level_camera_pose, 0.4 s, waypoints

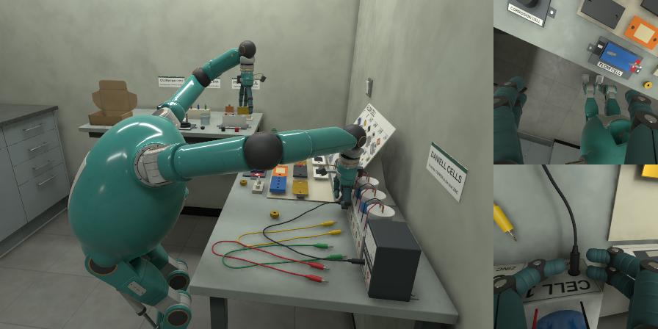R 304 496 939, 3 98 20, 6 -20 98, 23, tips 0 -20 129, 12 20 131, -12 19 130. L 1 293 1433, -1 100 0, 22 0 -98, 126, tips 0 75 145, 12 -74 147, -12 -74 147. Base. Camera 535, 0 37 93, 100 0 0
R576624485503598520506480598023t500500500i500500500m500500500 L500573608499600500522500402126t500500500i500500500m500500500 B500500500

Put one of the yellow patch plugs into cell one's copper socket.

R567620471504600506484494599021i500499500
